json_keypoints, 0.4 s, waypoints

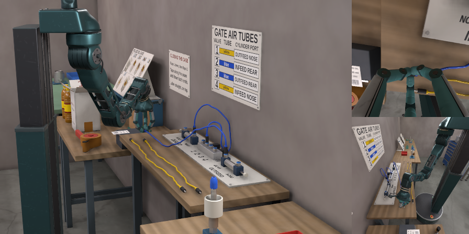R 283 479 43, 6 2 -100, -3 -100 -2, 5, tips 0 -5 147, 6 4 148, -17 10 152. Base. Camera 398 -2044 697, 1 97 -23, 100 -1 -1
{"arm": {"points": [275.6, 476.7, 162.3, 282.9, 491.3, 42.8, 282.2, 466.8, 42.2], "thumb": [0.0, -5.1, 146.9], "index": [6.3, 3.6, 148.3], "middle": [-16.7, 9.6, 152.0]}, "base": [0.0, 0.0, 0.000]}

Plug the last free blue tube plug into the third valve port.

{"arm": {"points": [292.0, 379.9, 169.3, 338.8, 415.0, 61.1, 352.1, 363.0, 63.4], "thumb": [0.0, 16.9, 129.3], "index": [-24.8, -14.8, 115.7], "middle": [25.8, -14.7, 112.6]}}
